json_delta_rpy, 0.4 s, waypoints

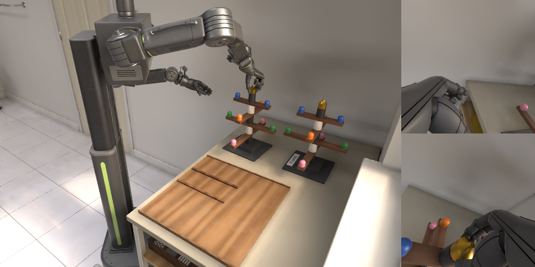R 562 11 303, -2 -1 -100, 93 37 -2, 23, tips 11 22 104, 20 58 105, 5 56 105, -8 34 49, -18 34 44. L 370 259 200, 61 -61 -51, -63 -76 16, 81, tips 13 10 103, 18 -89 104, 3 -90 105, -11 -90 102, -24 -88 86. Base. Camera 257 -1151 742, 5 87 -49, 100 -6 -1

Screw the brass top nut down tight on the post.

{"right": {"position": {"x": 1.0, "y": 1.6, "z": 1.5}, "rotation": {"roll": 0.1, "pitch": -0.9, "yaw": -52.5}, "grip": 0.09, "thumb": {"thumb_x": 3.7, "thumb_y": 19.0, "thumb_z": -6.1}, "index": {"index_x": -1.4, "index_y": -11.2, "index_z": -3.0}, "middle": {"middle_x": -0.3, "middle_y": -7.6, "middle_z": -2.8}, "ring": {"ring_x": 0.0, "ring_y": 1.0, "ring_z": -0.8}, "little": {"little_x": 0.0, "little_y": 1.0, "little_z": -0.9}}, "left": {"position": {"x": 0.3, "y": 0.4, "z": -0.1}, "rotation": {"roll": -0.1, "pitch": 0.0, "yaw": 0.0}}}
